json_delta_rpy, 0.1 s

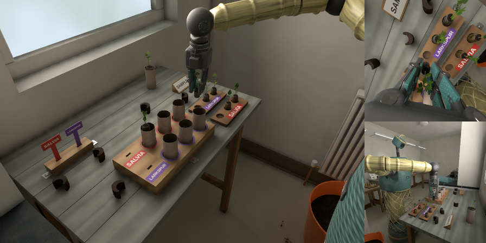R 722 -232 968, 0 1 -100, -96 -28 -1, 21. Camera 258 434 1451, 49 -61 -62, -78 -62 0

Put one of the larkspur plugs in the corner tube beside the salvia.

{"arm": {"position": {"x": -3.8, "y": 11.9, "z": 10.0}, "rotation": {"roll": -0.3, "pitch": 0.2, "yaw": 4.3}, "grip": 0.18}}
